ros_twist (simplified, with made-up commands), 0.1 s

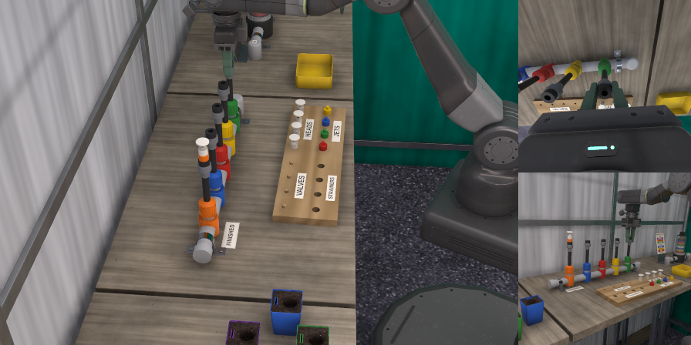R 685 145 189, 0 0 -100, 45 -89 0, 26. Base. Camera -189 1369 1063, 43 -66 -62, -84 -53 -1

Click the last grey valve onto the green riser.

twist: {linear: {x: 0.000, y: 0.000, z: 0.000}, angular: {x: 0.00, y: 0.00, z: 0.00}}
gripper: {position: 0.040}
cmd_vel: {linear: {x: 0.000, y: 0.000}, angular: {z: 0.00}}
